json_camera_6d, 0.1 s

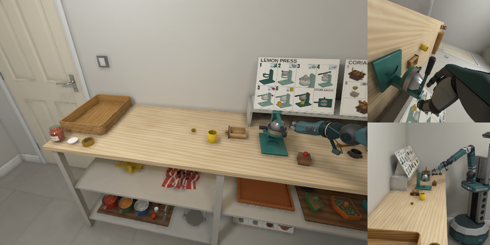R 534 15 944, 24 -14 96, -97 -11 23, 24, tips 15 19 124, 15 75 126, 7 43 74. Base. Camera 725, -3 -85 -53
{"arm": {"position": [0.534, 0.015, 0.944], "rotation": [-0.078, 0.983, 0.165, -0.967, -0.115, 0.226], "gripper": 0.024, "thumb": [0.015, 0.019, 0.124], "index": [0.015, 0.075, 0.126], "middle": [0.007, 0.043, 0.074]}, "base": [0.000, 0.000, 0.000]}

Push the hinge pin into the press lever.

{"arm": {"position": [0.566, 0.058, 0.952], "rotation": [-0.095, 0.983, 0.159, -0.956, -0.134, 0.259], "gripper": 0.024, "thumb": [0.016, 0.020, 0.124], "index": [0.015, 0.075, 0.126], "middle": [0.006, 0.043, 0.075]}, "base": [0.000, 0.000, 0.000]}
